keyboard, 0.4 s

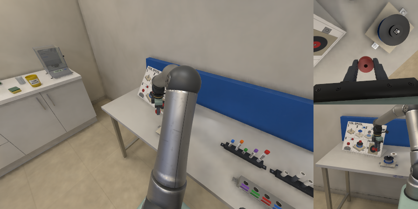R 9 544 632, 0 100 0, 5 0 -100, 35. Base. Camera 667, 0 61 79, 100 0 0

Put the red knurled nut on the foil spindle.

> d41 f1 s52 q39 x34
